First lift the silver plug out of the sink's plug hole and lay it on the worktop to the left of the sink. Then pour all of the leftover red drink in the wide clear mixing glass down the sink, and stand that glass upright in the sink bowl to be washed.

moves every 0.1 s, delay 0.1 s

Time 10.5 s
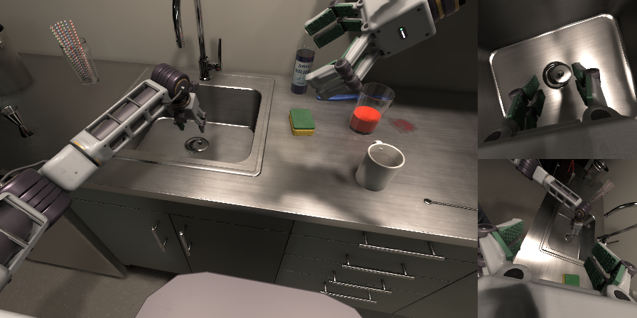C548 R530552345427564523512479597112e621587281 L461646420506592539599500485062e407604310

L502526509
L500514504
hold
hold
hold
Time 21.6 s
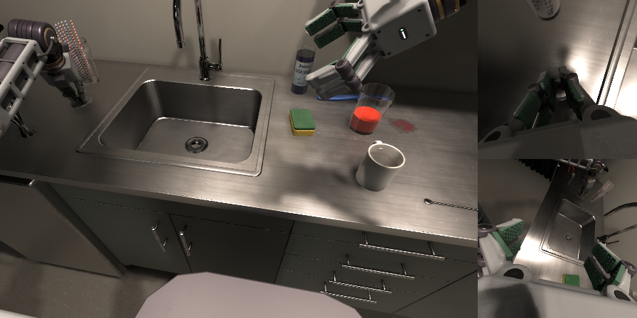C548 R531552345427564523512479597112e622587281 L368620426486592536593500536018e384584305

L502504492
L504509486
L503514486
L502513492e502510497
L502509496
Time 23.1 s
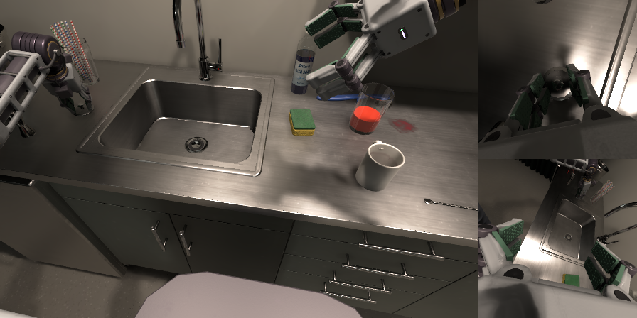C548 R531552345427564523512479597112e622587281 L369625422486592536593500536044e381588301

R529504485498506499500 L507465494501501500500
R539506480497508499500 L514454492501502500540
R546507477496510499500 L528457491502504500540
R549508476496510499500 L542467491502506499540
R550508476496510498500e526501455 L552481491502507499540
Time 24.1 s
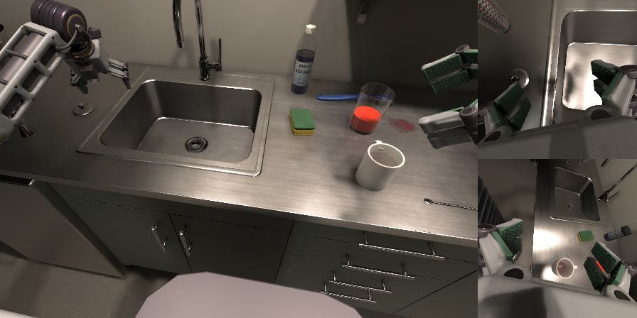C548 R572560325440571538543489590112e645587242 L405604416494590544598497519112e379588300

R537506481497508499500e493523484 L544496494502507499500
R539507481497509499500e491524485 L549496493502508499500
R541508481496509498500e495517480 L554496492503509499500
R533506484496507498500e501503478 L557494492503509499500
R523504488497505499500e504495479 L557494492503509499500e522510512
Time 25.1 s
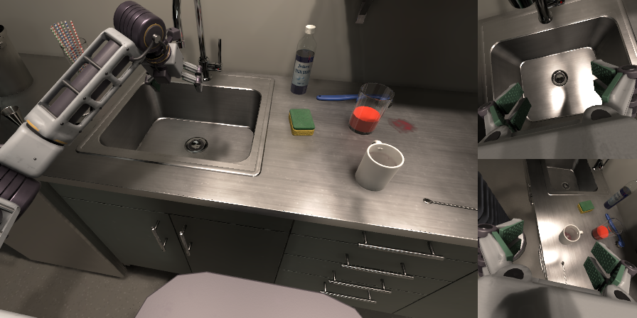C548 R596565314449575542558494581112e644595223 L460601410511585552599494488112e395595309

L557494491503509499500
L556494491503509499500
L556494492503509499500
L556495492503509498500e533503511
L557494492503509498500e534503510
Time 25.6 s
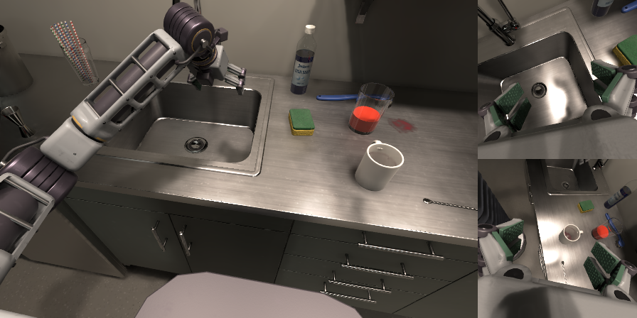C548 R596565314449575542558494581112e644595223 L490599407520582554596495472112e408596316

L557495491503509499500e534500510
L555494492504509499500e534499509
R499498499 L556494492504509499500
L555494491503509499500
L556494491503509498500
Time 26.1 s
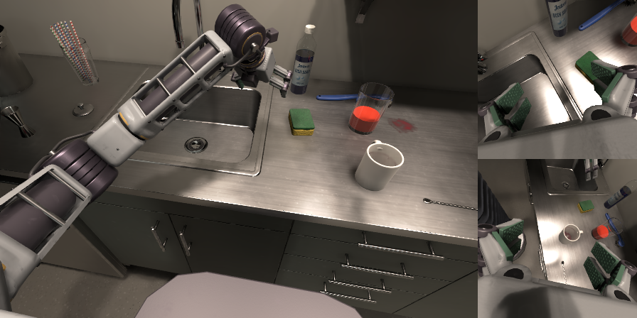C548 R596565314449575542558494581112e644595223 L520597403529579554590496457112e426596321

L556494491503509498500
L555494492504509499500
L556493491504509499500
L555493492504509498500
L556494492503509498500
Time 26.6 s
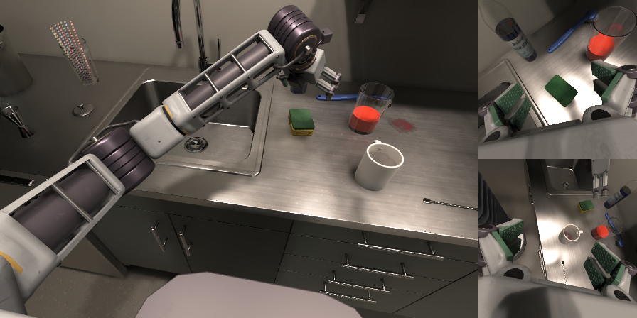C548 R596565314449575542558494581112e644595223 L550594399539575553582497443112e444591324

L556494492503509498500e543488496
L555493491503509498500e544487494
L553494492504508499500e542484493
L548495493504507499500e537480494
L537495494503506499500e527477497
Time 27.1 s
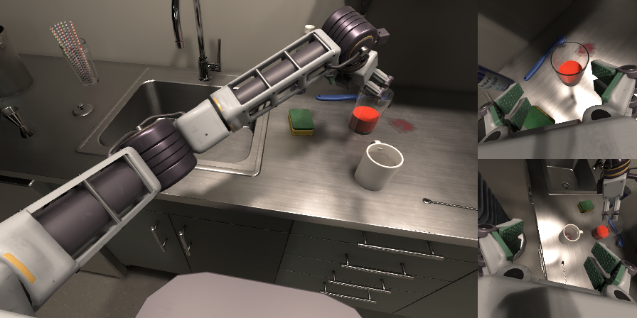C548 R596565314449575542558494581112e644595223 L579592396548572550572500431112e465584322

L524495496501504499500
L510496498501502499500
hold
L497498500
L497498500500500499500
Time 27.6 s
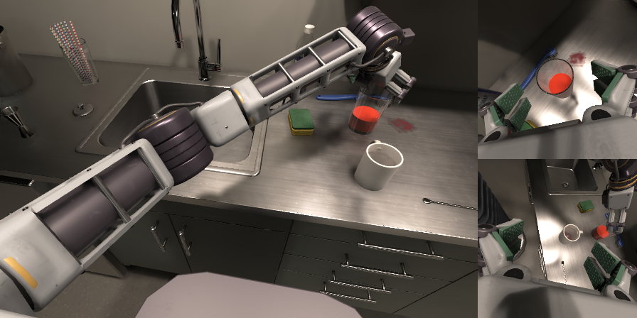C548 R596565314449575542558494581112e644595223 L589591394551571549569501427112e473577321

hold
L499498499
R498498498 L498498499
R498497498 L497498499
hold
hold
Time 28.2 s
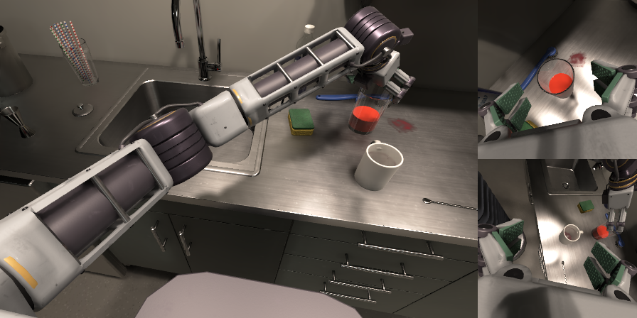C548 R596565314449575542558494581112e644595223 L588591395551571549569500427112e472578321

hold
L500504500
L501512502
L503522504
L504528505e506500497
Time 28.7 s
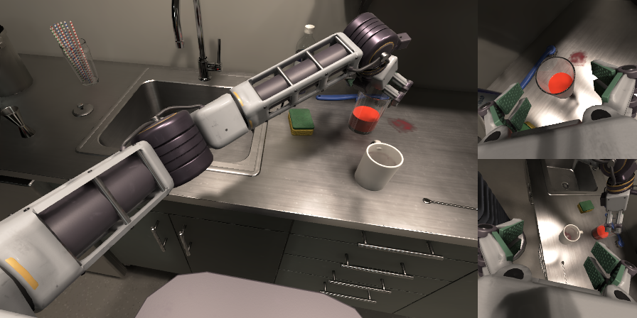C548 R596565314449575542558494581112e644594223 L589595396551571549569500427112e473578321

L504533506e507499497
L504532507e511502494
L505533506
L505530504
L503524504
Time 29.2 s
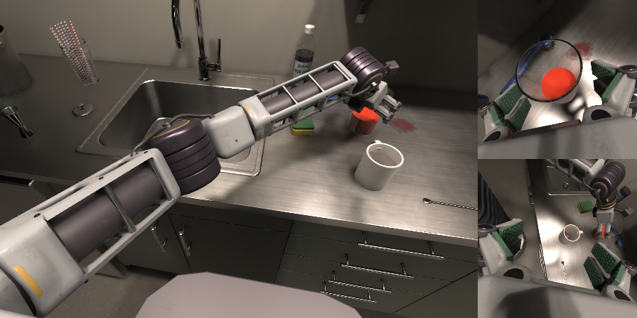C548 R596565314449575542558494581112e644594223 L593613399551571548569500427112e476580318

L502516502
L499507501
L498501499
hold
hold
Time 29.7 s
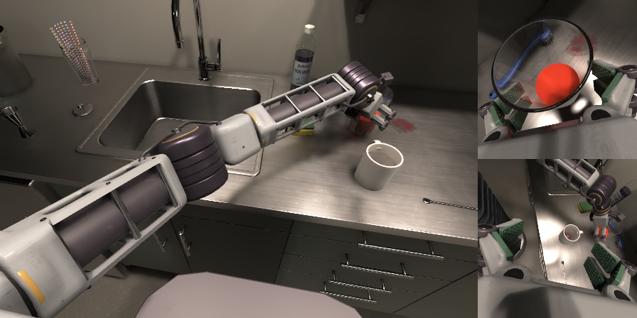C548 R596565314449575542558494581112e644594223 L594619401551571549569500427112e480582316

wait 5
L498498498500500500460
L498498498500500500460
L498498498500500500460
hold
hold
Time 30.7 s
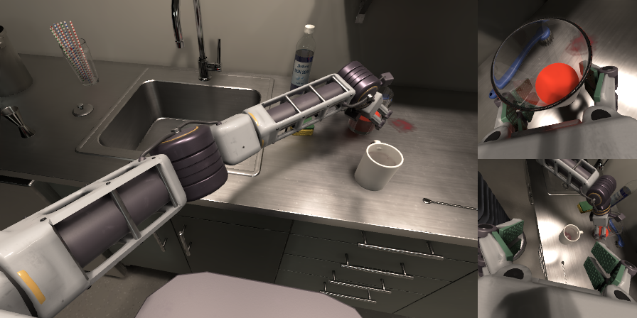C548 R596565314449575542558494581112e644594223 L593619401551571549569500427083e480582316

hold
L499493498
L499486498
L499474498
R498498498 L498464498
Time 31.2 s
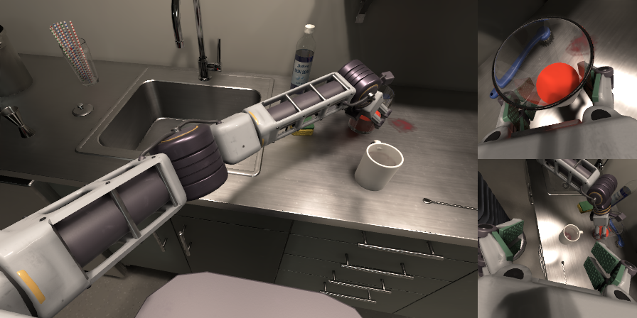C548 R596565313449575542558494581112e644594223 L593618401551571548569500427083e480581316

L497462499
L498468499
L498478499
hold
hold
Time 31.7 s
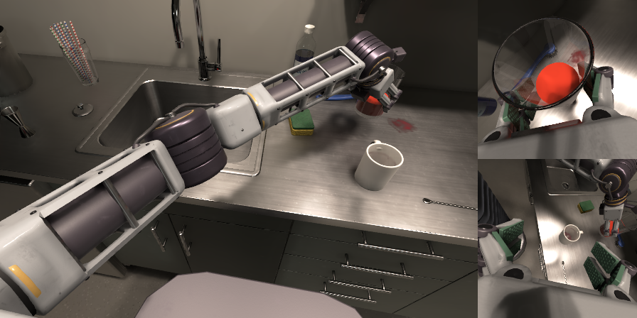C548 R596565313449575542558494581112e644595223 L594603401551571548569500427083e479575318

hold
hold
L489496497
L479495497500500499500
L465494498499500499500
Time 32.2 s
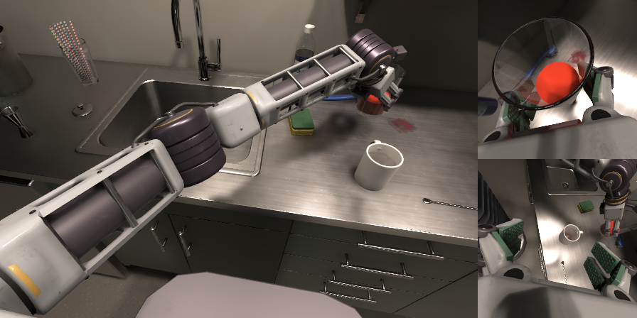C548 R596565313449575542558494581112e644595223 L592603400551571549569500427083e477576319

L456494497498500499500
L448493496498500499500e455519510
L444493496497500499500
L442493496497499499500
L442493496498499499500
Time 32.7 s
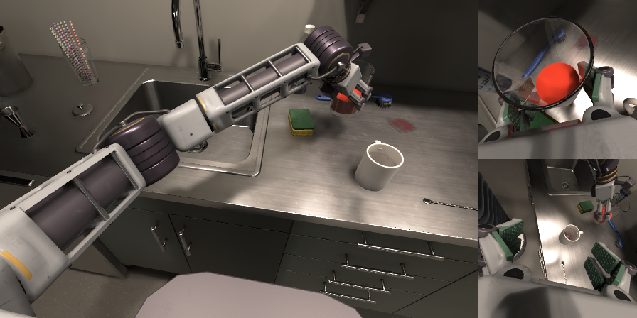C548 R596565313449575542558494581112e644595223 L570601399552571547569497428083e454585324

L441493496498499499500
L440493497497500499500
L441494497496499499500
L440497496495499498500
L441501496493498497500
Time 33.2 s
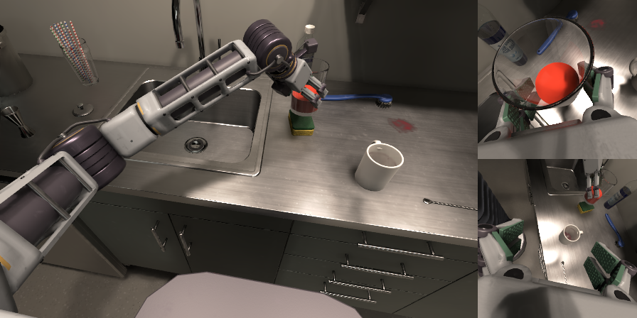C548 R596565313449575542558494581112e644595223 L541599398553573544570493429083e428590324

L441505496490497496500
L444510496487496495500
L445515496484496494500
L450518496483496494500
L453520497482495493500
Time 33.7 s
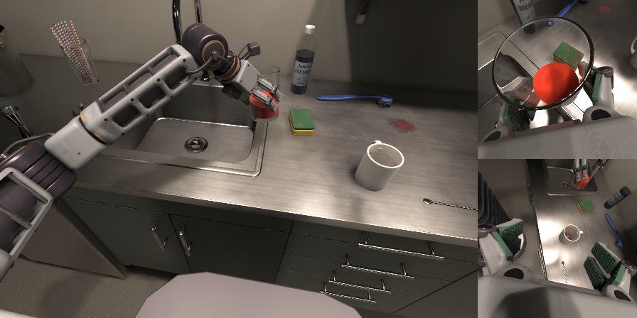C548 R596565313449575542558494581112e644595223 L513603396557576533572474436083e407594316

L456521497482495493500e482511485
L456521497482495493500
L458520496482495493500
L458519496482495493500
L463517497483495493500
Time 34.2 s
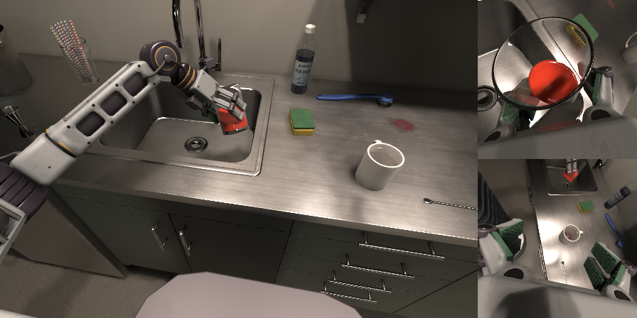C548 R596564313449575542558494581112e644595223 L490615394564575513572447455083e396598308

L471514498484495494500
L481510499484495494500
L488506500485496494500
L495504500485496494500
L499502500486496495500
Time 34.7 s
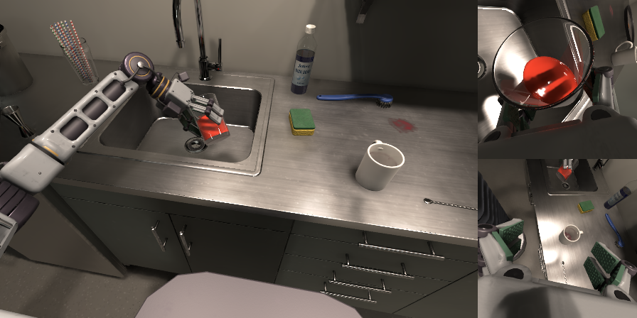C548 R596564313449575542558494581112e645595223 L477623394573568497567428480083e393600305

L501500500486496495500
L500499501486496495500
L500499502487496495500
L500498503488496495500
L499498503488496495500
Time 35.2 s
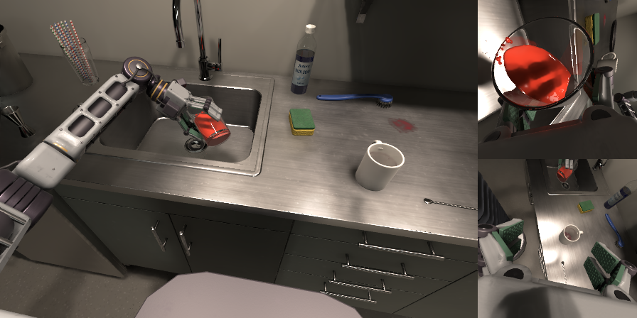C548 R596564313449575542558494581112e645595223 L477624395579559486560420504083e398601307

L499498503488497495500
L498497503488497495500
L499496503489497495500
L498497503488496495500
L499498504488496495500
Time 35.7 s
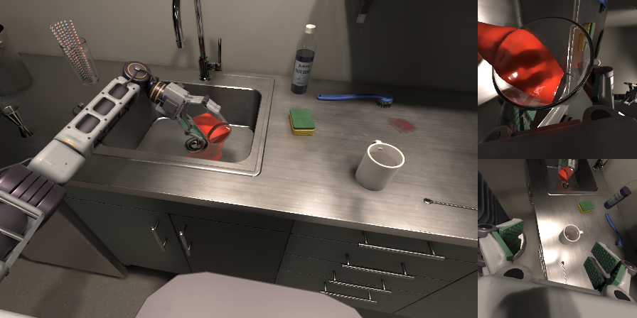C548 R596564313449575542558494581112e645595223 L477624397585548479552418525082e403601310

L498498505486496494500
L497497506485496494500
L496497507484495494500
L496497508483495494500
L496497507483495493500
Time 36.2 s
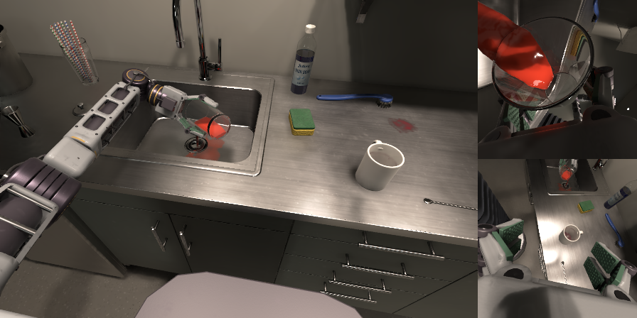C548 R596565313449575542558494581112e645595223 L476624400591532475541423550082e410600314

L496497507484496493500
L497498505488496495500
L498497503492497497500
L498497500495498498500
hold
